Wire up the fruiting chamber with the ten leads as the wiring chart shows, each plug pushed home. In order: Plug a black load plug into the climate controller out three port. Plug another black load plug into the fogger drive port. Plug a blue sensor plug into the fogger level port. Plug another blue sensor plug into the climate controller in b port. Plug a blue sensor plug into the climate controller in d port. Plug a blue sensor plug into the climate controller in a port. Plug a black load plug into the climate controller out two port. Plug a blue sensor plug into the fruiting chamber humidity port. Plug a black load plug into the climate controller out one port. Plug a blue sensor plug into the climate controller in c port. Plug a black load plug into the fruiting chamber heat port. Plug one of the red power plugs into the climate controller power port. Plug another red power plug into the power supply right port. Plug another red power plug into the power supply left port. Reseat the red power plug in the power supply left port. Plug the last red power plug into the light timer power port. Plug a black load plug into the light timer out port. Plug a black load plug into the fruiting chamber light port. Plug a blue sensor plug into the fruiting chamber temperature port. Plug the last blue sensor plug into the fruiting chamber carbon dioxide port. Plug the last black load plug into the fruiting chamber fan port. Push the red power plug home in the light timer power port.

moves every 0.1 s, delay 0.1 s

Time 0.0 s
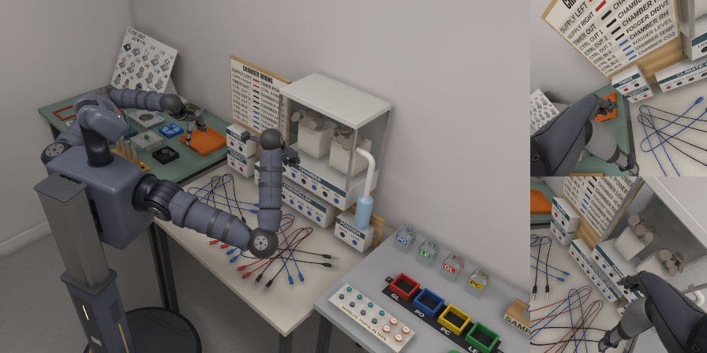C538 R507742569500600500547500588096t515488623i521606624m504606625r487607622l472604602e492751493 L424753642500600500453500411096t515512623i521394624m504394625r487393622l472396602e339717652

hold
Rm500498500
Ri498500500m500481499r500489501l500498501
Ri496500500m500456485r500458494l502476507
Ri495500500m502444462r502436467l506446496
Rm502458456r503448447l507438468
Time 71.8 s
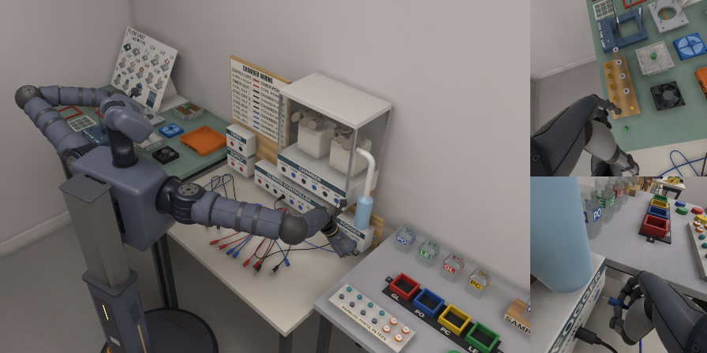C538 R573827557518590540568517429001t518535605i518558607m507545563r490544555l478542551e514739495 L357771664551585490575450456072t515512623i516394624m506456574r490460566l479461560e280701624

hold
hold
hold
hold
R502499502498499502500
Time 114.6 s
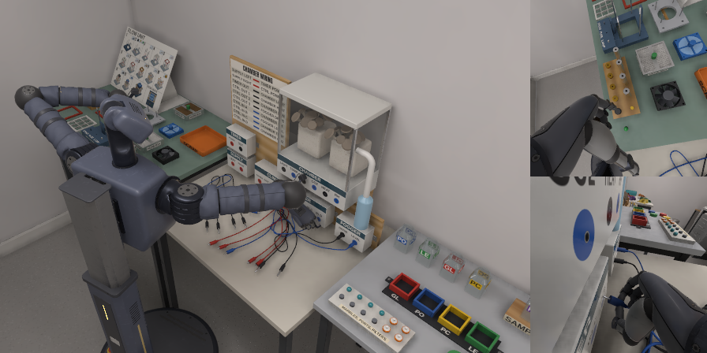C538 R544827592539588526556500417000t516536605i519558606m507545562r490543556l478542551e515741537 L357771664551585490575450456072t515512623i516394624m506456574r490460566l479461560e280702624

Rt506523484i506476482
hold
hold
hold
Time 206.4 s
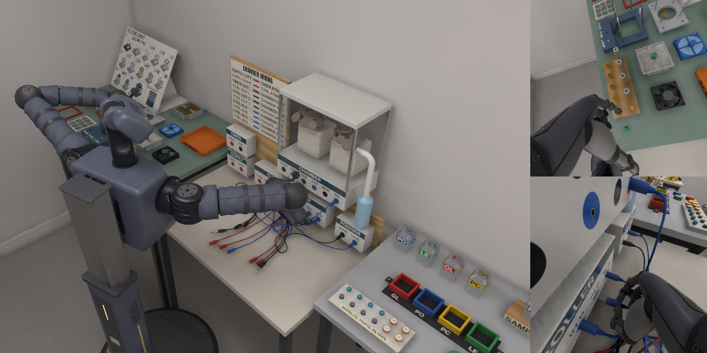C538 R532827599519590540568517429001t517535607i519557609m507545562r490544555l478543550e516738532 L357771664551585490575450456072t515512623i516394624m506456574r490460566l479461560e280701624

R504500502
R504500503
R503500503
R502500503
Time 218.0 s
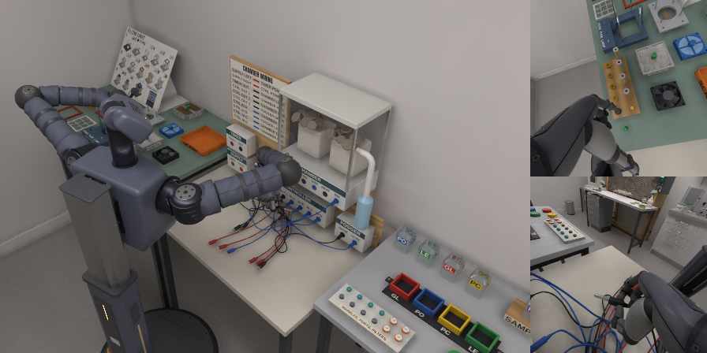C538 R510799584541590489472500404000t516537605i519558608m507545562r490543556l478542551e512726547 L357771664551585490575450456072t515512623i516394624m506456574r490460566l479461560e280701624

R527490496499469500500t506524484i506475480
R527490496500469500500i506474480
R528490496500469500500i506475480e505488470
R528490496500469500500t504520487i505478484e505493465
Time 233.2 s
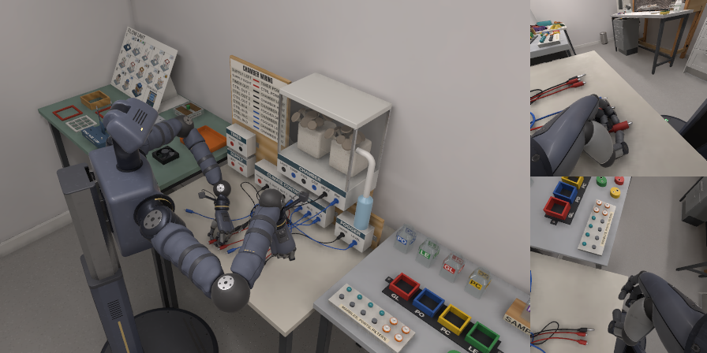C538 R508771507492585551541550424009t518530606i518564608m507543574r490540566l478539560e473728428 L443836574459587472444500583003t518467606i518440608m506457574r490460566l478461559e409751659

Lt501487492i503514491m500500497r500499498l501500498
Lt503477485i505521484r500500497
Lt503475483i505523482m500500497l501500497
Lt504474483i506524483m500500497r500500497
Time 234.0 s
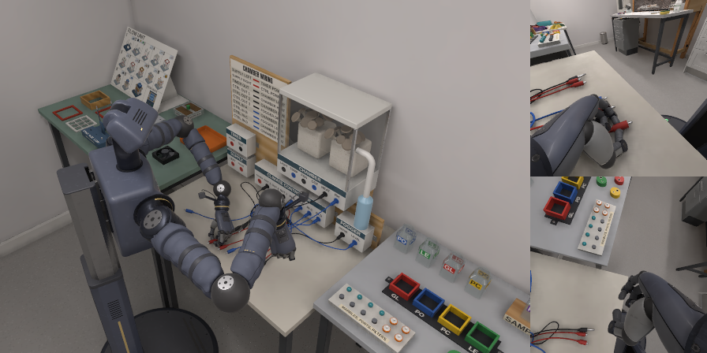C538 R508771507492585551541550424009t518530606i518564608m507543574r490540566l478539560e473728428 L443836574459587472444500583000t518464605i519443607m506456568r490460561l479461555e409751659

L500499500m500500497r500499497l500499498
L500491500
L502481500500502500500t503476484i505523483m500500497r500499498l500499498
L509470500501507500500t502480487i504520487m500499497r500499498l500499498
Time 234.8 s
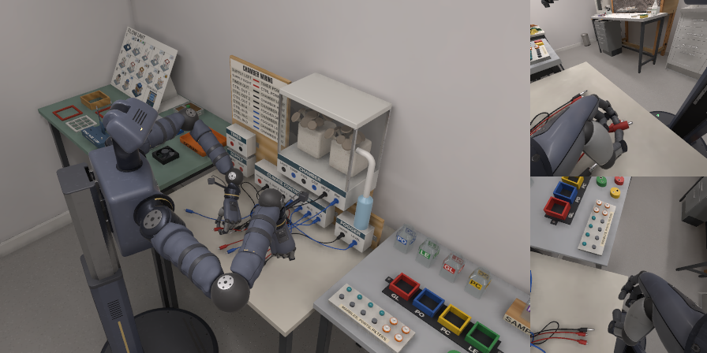C538 R508771507492586551541550424009t518530606i518564608m507543574r490540566l478539560e473728428 L450818576453587486465495593001t518465606i520443608m507455562r490458555l478459550e415741656

L516473512517526502500t502487493i501514492
L510477515520525501500t502484490i503516490m500500501
L507481517520525500500t503481488i504518488l500500501
L506484518519525498500t503478486i505520486
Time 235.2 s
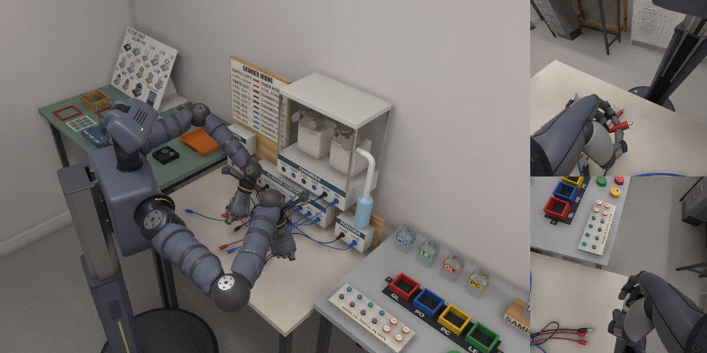C538 R508771507492585551541550424009t518530606i518564608m507543574r490540566l478539560e473728428 L457807583453584527502470595001t518465606i518443607m507455562r490457555l478458550e429728643

L506486520516526496500t503476484i505522484
L506488523511529496500t504474482i506524482l501500500
L505491524507530497500t503477485i505521485e501493496
L505494526503531498500t503481488i504518488m500499498r500499498l500499499e497503506
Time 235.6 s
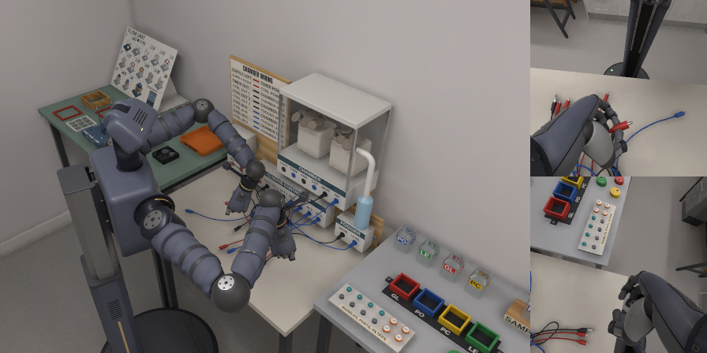C538 R508771506492585551541550424009t518530606i518564608m507543574r490540566l478539560e473728428 L460801594476577559537450579001t518465606i519443607m506455562r490457556l478458551e434718633

L504497527499531500500t502485492i503514492
L504500527496531503500t502488494i503512494m500500499r500500499l500500499
L504501527494530505500m500501501l501501500
L504503527494530507500
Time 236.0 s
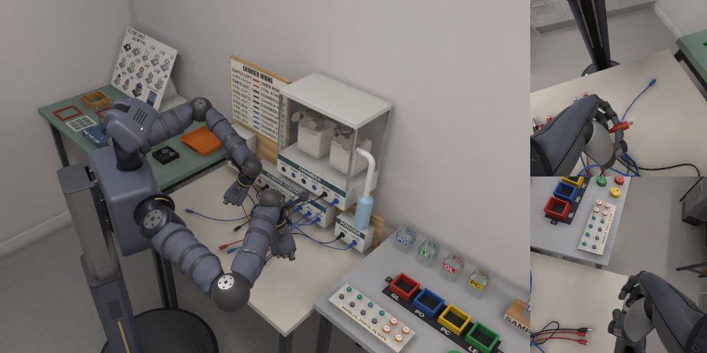C538 R508771507492585551541550424009t518530606i518564608m507543574r490540566l478539560e473728428 L463800605504579562569453555002t518465606i518443608m507454561r490456554l477457550e432719637

L504504527494529509500
L505505528495529510500
L505506528496530511500i503512492m500500501r500500501l500500501
L506508528498530510500
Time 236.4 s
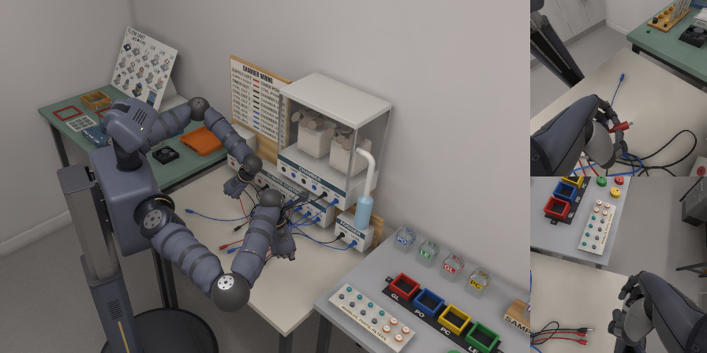C538 R508771507492585551541550424009t518530606i518564608m507543574r490540566l478539560e473728428 L466802617518585550592468522002t518465606i518443608m507455562r490456555l478458550e429721641

L507510529499530509500
L508512530499530509500
L510515532500531507500t502486492i503513492
L513520534500531504500t502483490i503515490
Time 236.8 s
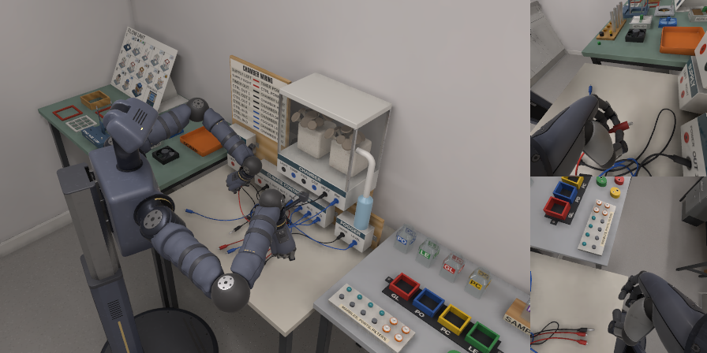C538 R508771507492585551541550424009t518530606i518564608m507543574r490540566l478539560e473728428 L470807630526589538596481479002t518465606i518443608m506455562r490457556l478458551e428723643

L515524535500531502500t503480488i504518488l501500500
L516526534500529501500t503478486i505520486e488513514
L515527531499525500500t503476483i505522483e487517515
L513524526499518499500t504474481i506524481e486521515
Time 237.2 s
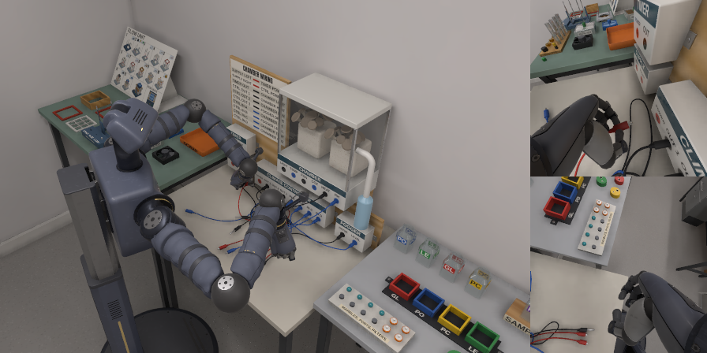C538 R508771507492585551541550424009t518530606i518564608m507543574r490540566l478539560e473728428 L477818644536590524578484440001t518465606i519443607m506455562r490457556l478458551e424727648

L510520521499511499500e490522511
L507516516499505499500
L505511511500502499500
L503506505t503476483i506523482
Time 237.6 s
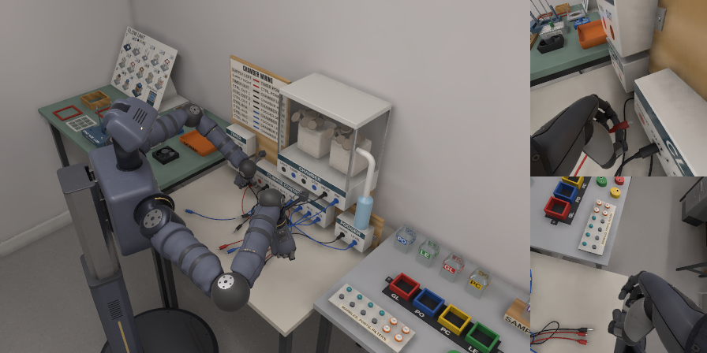C538 R508771507492585551541550424009t518530606i518564608m507543574r490540566l478539560e473727428 L480825652540590517569483430001t519464605i518443607m506455562r490457556l478458551e420735653

Lt502480487i505520486m500500499r500500499
Lt501484490i503516489m500499498r500499498l500499499
Lt501488494i503513493
L500500500t501489494i503512493r500500499
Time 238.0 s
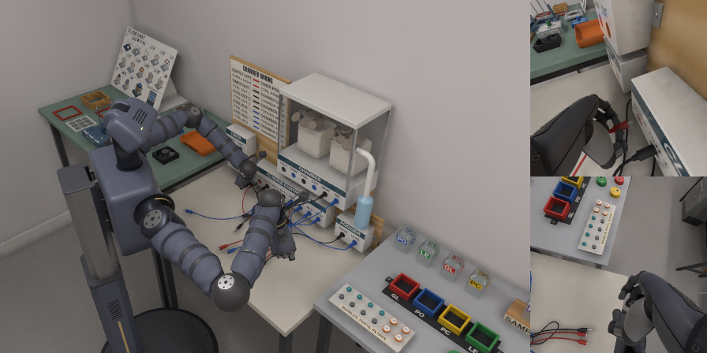C538 R508771507492585551541550424009t518530606i518564608m507543574r490540566l478539560e473727428 L481827653540590517568483429001t519465606i519443607m506454561r490456555l478457550e420736652

L503500503497501503500m500501501r500500501l500501501
L506501506495501505500
L505500505496501504500
hold
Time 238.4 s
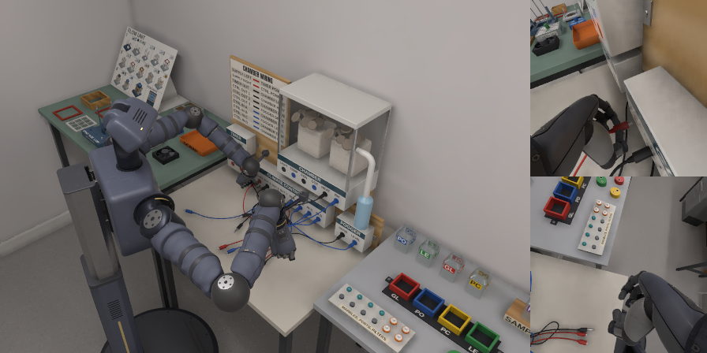C538 R508771507492585551541550424009t518530606i518564608m507543574r490540566l478539560e473727428 L483827655536592512568483429002t519465606i518443608m507455562r490456555l477458550e420736652

hold
L499500500
hold
L500501502501499499500
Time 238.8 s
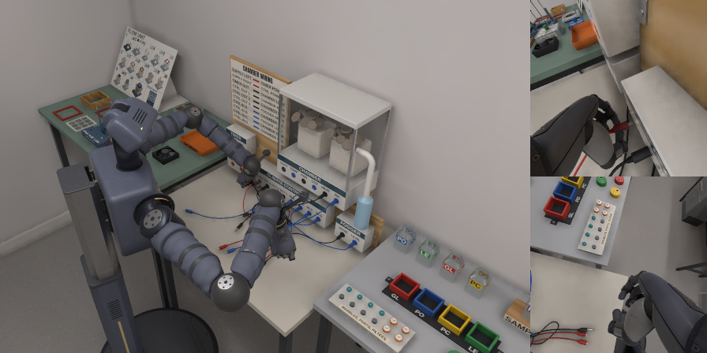C538 R508771507492585551541550424009t518530606i518564608m507543574r490540566l478539560e473727428 L483827655536593512568483429002t519466606i519443608m507455562r490456555l477458551e420736652

L500501503502498498500
L500501502501498499500
L501500501
L502499502
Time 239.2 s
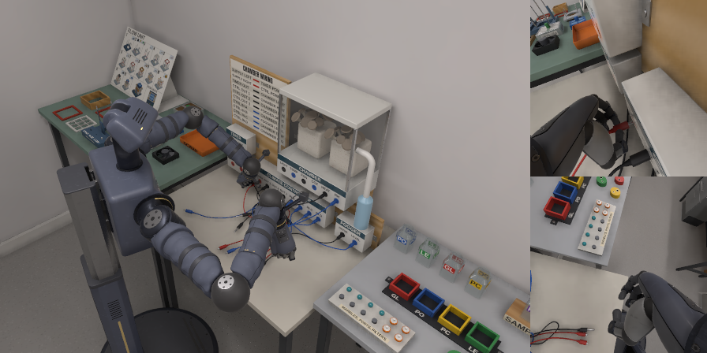C538 R508771507492585551541550424009t518530606i518564608m507543574r490540566l478539560e473727428 L483827656537592514569483430002t519466606i519443608m507455562r490456555l477458551e420737652

L502499502
L502500503
L502500503
L502500503t502485492i503514491m500500501r500501500l501500500
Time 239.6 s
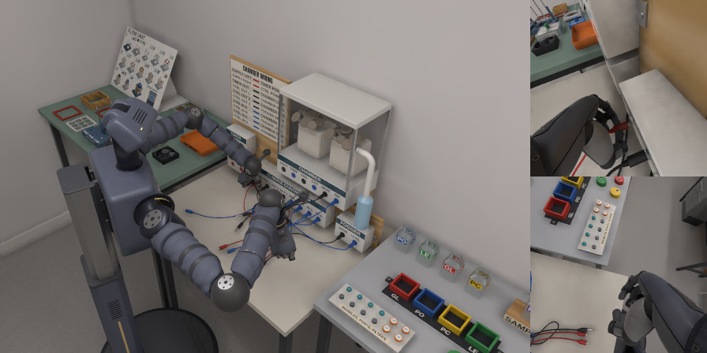C538 R508771506492585551541550424009t518530606i518564608m507543574r490540566l478539560e473727428 L484827656537592514570483430002t518465606i519443608m507455562r490456555l477458551e421737652

Lt503482490i504517489
Lt503479488i504519487
Lt504477485i505521484
Lt504474482i506524481
L503500504500501500500
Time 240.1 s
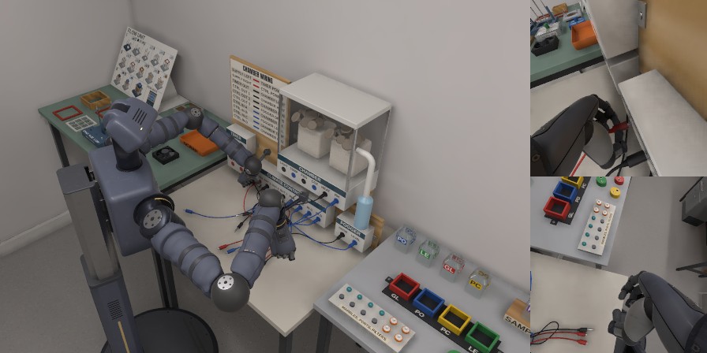C538 R508771506492585551541550424009t518530606i518564608m507543574r490540566l478539560e473727428 L484827656537592514569483430001t518465606i519443607m506455563r490457556l478458550e421737652

L505500505t504473481i506525480
L506500506
L506500507
L507499508
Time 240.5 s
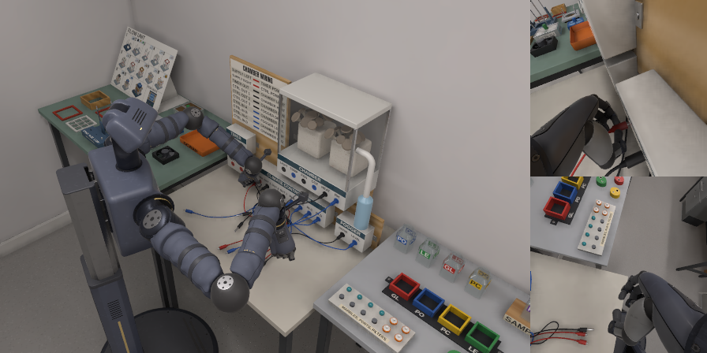C538 R508771506492585551541550424009t518530606i518564608m507543574r490540566l478539560e473727428 L485827657537592513569483430000t516464605i519443607m506455563r490457556l478458550e421737651

L509499509
hold
hold
hold
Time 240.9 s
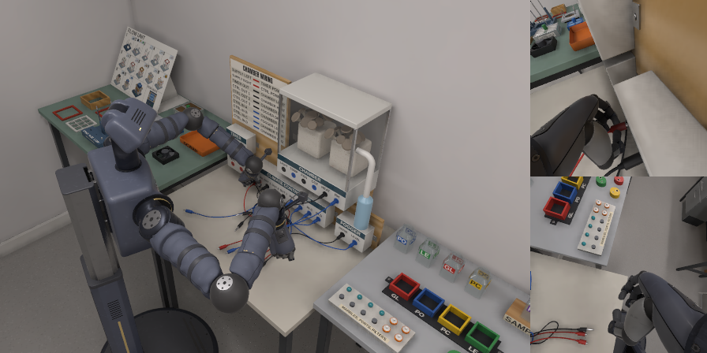C538 R508771506492585551541550424009t518530606i518564608m507543574r490540566l478539560e473727428 L485827658536592513569483430000t514464605i518443607m506455563r490457556l478458550e421738651

L506499506
L505498505
L504498505
L504498506
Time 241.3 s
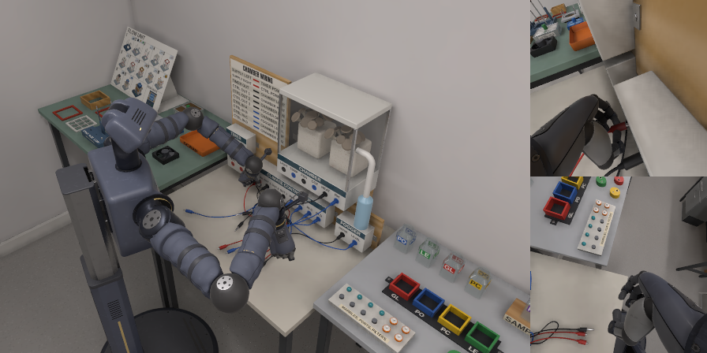C538 R508771506492585551541550424009t518530606i518564608m507543574r490540566l478539560e473727428 L485827658537592513569483430000t514464605i518443607m506455563r490457556l478458550e421737651

L505498505
L506498503
L507500503
L506502504
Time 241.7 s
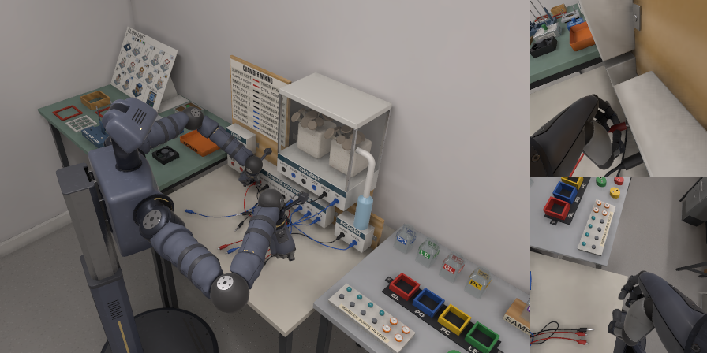C538 R508771506492585551541550424009t518530606i518564608m507543574r490540566l478539560e473727428 L485827658537592513569483430000t514464605i518443607m506455563r490457556l478458550e421737651

L505502505
L504501507
L506500508
L507499508
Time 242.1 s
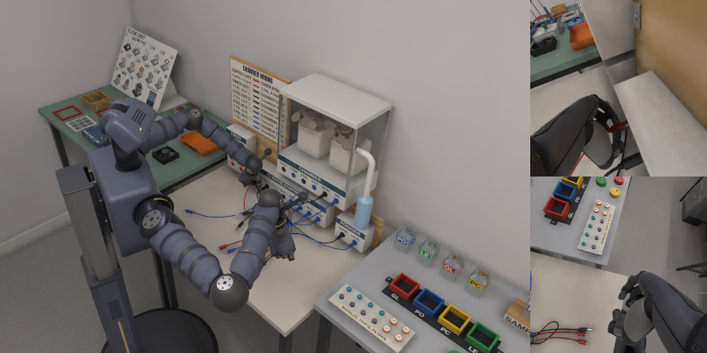C538 R508771506492585551541550424009t518530606i518564608m507543574r490540566l478539560e473727428 L485827658537592513569483430000t514464605i519443607m506455563r490457556l478458550e421738651

L508499508
L508500507
L508501507
hold
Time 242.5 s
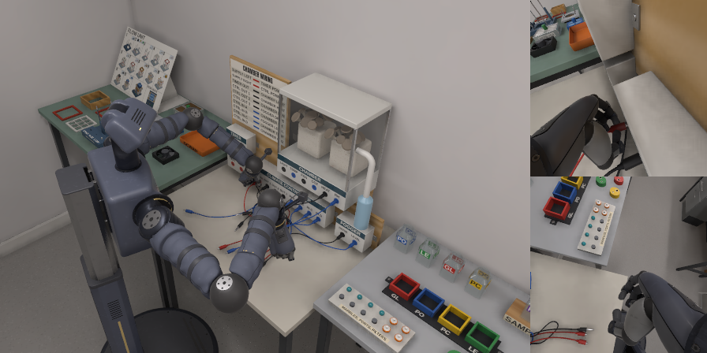C538 R508771506492585551541550424009t518530606i518564608m507543574r490540566l478539560e473727428 L485827658537592513569483430000t513463605i518442607m506455563r490457556l478458550e421738651

hold
hold
hold
L510500509
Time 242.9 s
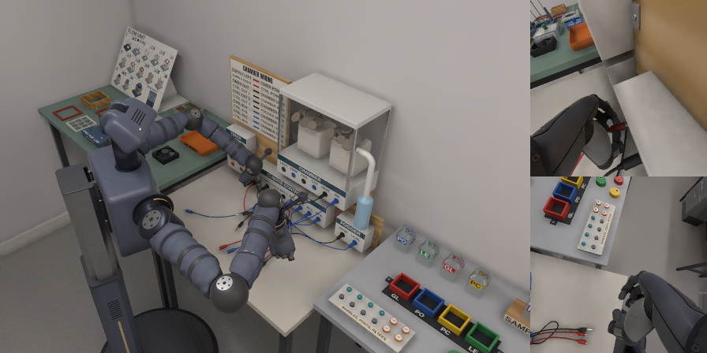C538 R508771506492585551541550424009t518530606i518564608m507543574r490540566l478539560e473727428 L485827658537592513569483430000t513463605i518442607m506455563r490457556l478458550e421738651

L511500511
hold
hold
L507501506
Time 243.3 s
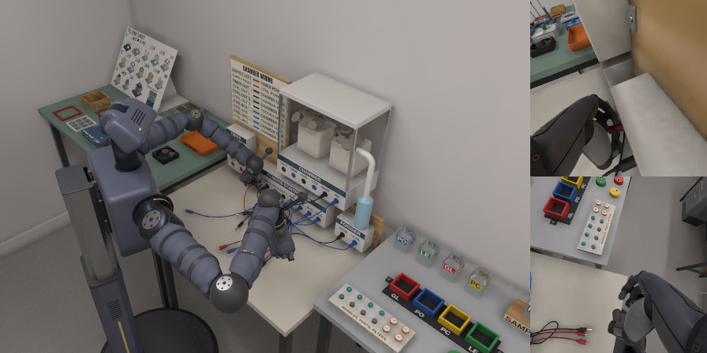C538 R508771506492585551541550424009t518530606i518564608m507543574r490540566l478539560e473727428 L486827659537592514569483430000t512463604i519443607m506455563r490457556l478458550e422738651

hold
hold
hold
hold
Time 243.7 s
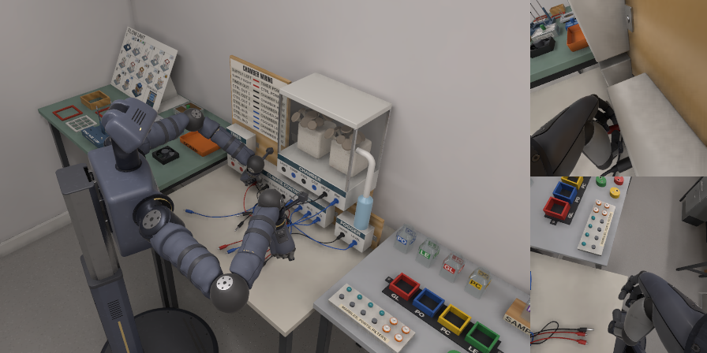C538 R508771506492585551541550424009t518530606i518564608m507543574r490540566l478539560e473727428 L487827659537592513569483430000t512463604i519443607m506455563r490457556l478458550e422738651

hold
L502500503t508479487i505522485
L500500501t503492496i502510495
L500500500500500500500t500501500i500500501
L500500500t500502500i500498500
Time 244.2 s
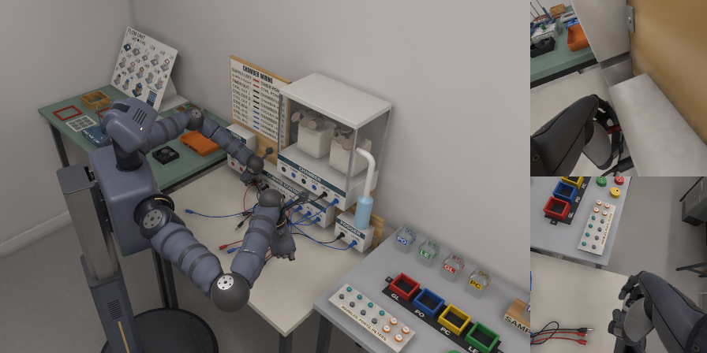C538 R508771506492585551541550424009t518530606i518564608m507543574r490540566l478539560e473727428 L486827659537592514569483430000t512463605i519443608m506455563r490457556l478458550e421738651

L497500497t499503500i499498499
L493501494501500499500t499504500i499497499
L491500492t502505501i499496499m500501505r500501502l500501501
L491499492501500499500t505505501m500502507r500502506l501502505
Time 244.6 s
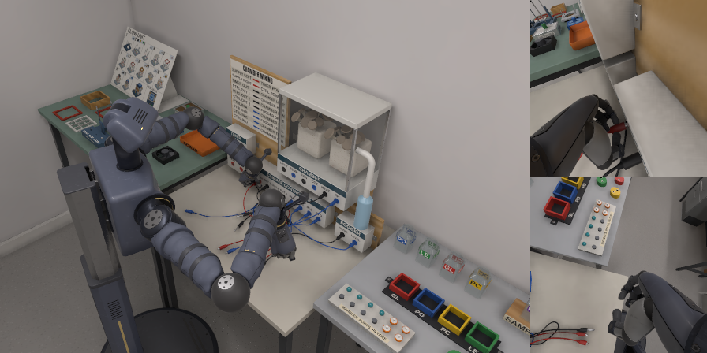C538 R508771507492585551541550424009t518530606i518564608m507543574r490540566l478539560e473727428 L485827657538591514569483430006t511468605i518439607m506455563r490457556l478458551e421737652

L491499491501500499500t505502501i500498500m500502508r500501505l500502504
L492500491501500499500m500500506r500501503l501502506
L496500495501500499500t502499500m500499504r500502504
Lt501499500m500499503l501500504
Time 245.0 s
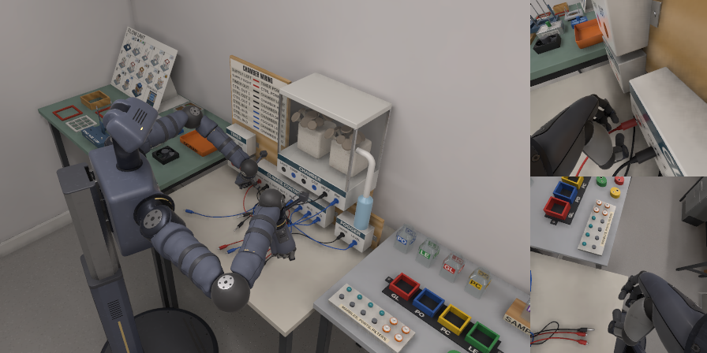C538 R508771507492585551541550424009t518530606i518564608m507543574r490540566l478539560e473727428 L481827654539591516569483429010t516471606i518436607m507457572r490459561l478461556e420736653

Ll500500502
Lt500496500i500504500r500499503l500500502
Lt500495500l500500501
Li500505500
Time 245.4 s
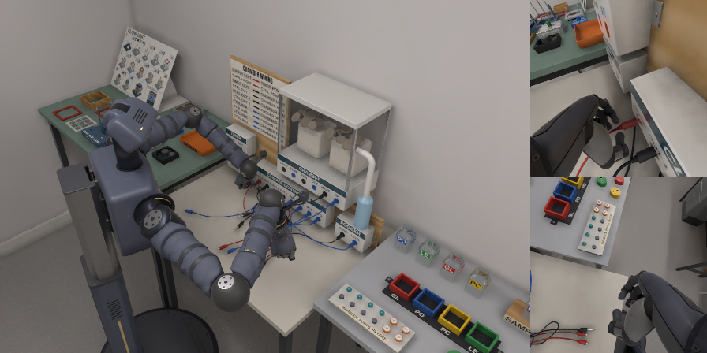C538 R508771507492585551541550424009t518530606i518564608m507543574r490540566l478539560e473727428 L481827654539590516569483429007t517469606i518438608m507456574r490460565l479461559e420736653

Li500505500
hold
Lt500499500i500505500
Lt500498500i500505500
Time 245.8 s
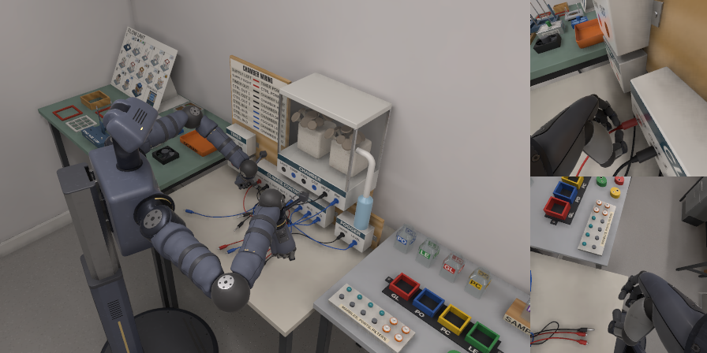C538 R508771507492585551541550424009t518530606i518564608m507543574r490540566l478539560e473727428 L481827654539590516569483429001t517465606i518443608m507456574r490459566l479461560e420736653

Lt500497500
Lt500497500i500502500
Lt501496497i501505497r500500499
Lt501495497i501506496m500500498r500500498l500500498
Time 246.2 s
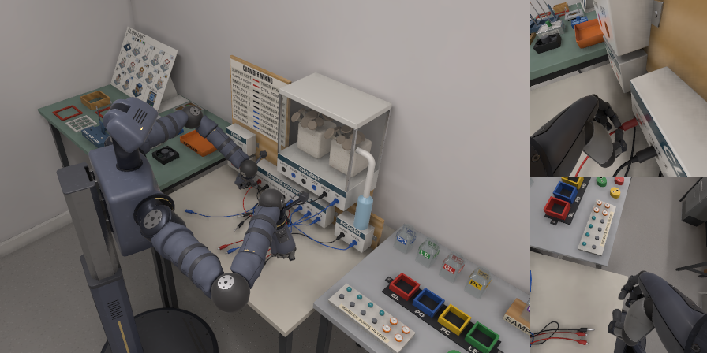C538 R508771507492585551541550424009t518530606i518564608m507543574r490540566l478539560e473727428 L481827654539590516569483429000t517463607i519446608m507456574r490459566l479461560e420736653

Lt501497498i501505497r500500497
Lt501496498i501506497m500500498l500500498
Lt501495498m500500498
Lt501494497r500500499l501500499
Li502507496
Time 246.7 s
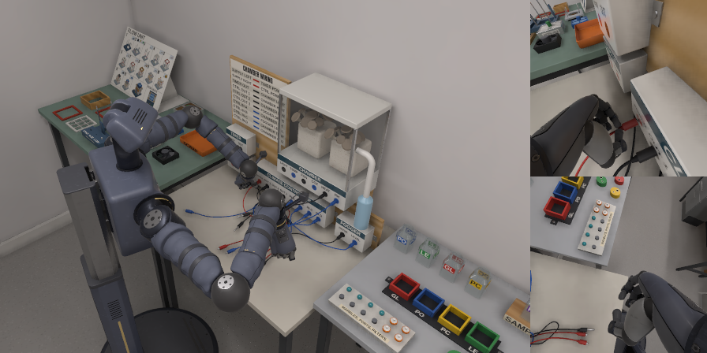C538 R508771507492585551541550424009t518530606i518564608m507543574r490540566l478539560e473727428 L481827654539591516569483429000t517464606i519447608m507456571r490460563l478461558e420736653

L502500502t501493496m500500498r500499498l500499498
L504500504t501492496i502508495m500500497
L506499505i500509494r499499498l500499498
L508498507t501491495i499510493r499500498
